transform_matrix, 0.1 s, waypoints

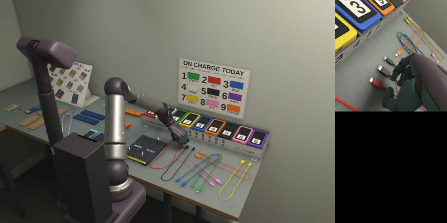R 559 -53 848, 0 0 -100, 10 -100 0, 6, tips 18 32 107, 18 62 108, 6 43 74, -10 40 66, -21 39 60. Base. Camera -628 -623 1802, 76 42 -49, 48 -88 0
matrix: 0.995 0.097 0.000 0.559 0.097 -0.995 0.002 -0.053 0.000 -0.002 -1.000 0.848; gripper: 0.006; thumb: 0.018 0.032 0.107; index: 0.018 0.062 0.108; middle: 0.006 0.043 0.074; ring: -0.010 0.040 0.066; little: -0.021 0.039 0.060
base: 0.000 0.000 0.000

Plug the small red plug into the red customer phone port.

matrix: 0.995 0.102 0.000 0.558 0.102 -0.995 0.002 -0.050 0.000 -0.002 -1.000 0.825; thumb: 0.018 0.032 0.106; middle: 0.006 0.044 0.074
base: 0.000 -0.001 0.000
